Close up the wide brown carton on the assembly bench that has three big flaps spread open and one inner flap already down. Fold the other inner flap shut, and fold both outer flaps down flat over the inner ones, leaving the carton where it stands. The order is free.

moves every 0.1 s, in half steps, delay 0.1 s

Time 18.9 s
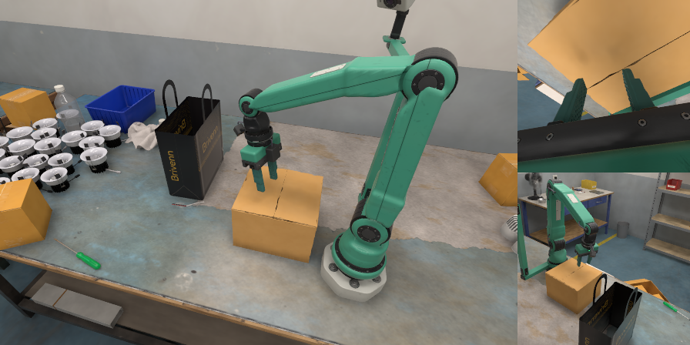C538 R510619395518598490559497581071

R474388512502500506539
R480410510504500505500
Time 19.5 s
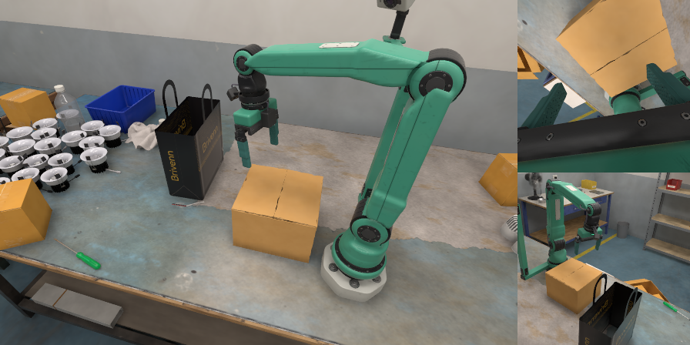C538 R507601397514599492559498581110

hold
hold
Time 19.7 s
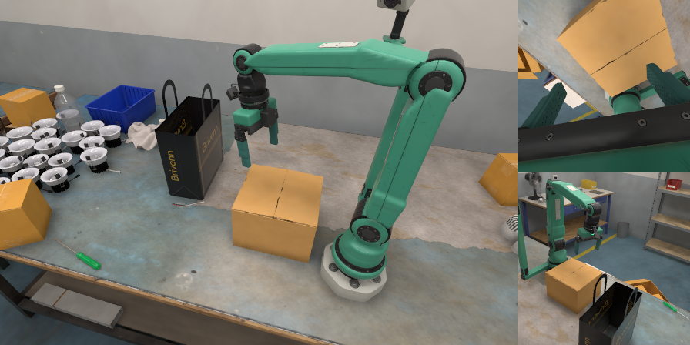C538 R506601397514599492559498581110

hold
hold
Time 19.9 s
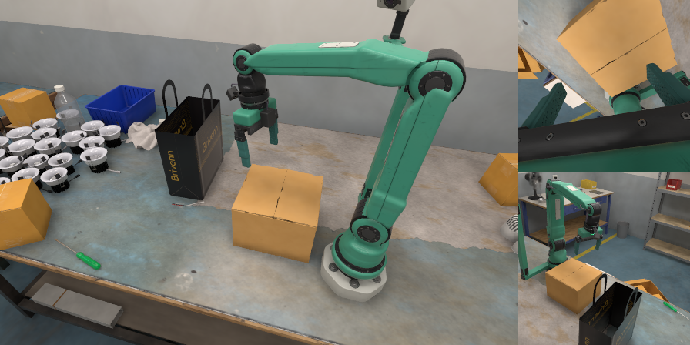C538 R506601397514599492559498581110

hold
hold
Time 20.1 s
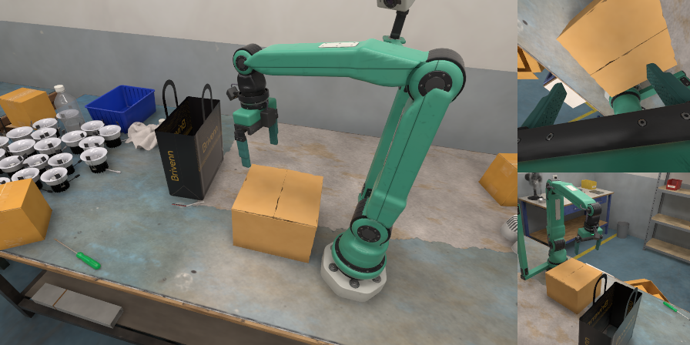C538 R506601397514599492559498581110

hold
hold
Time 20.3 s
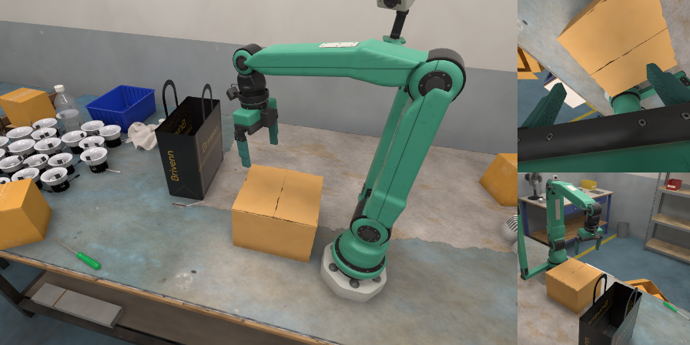C538 R506601397514599492559498581110

done
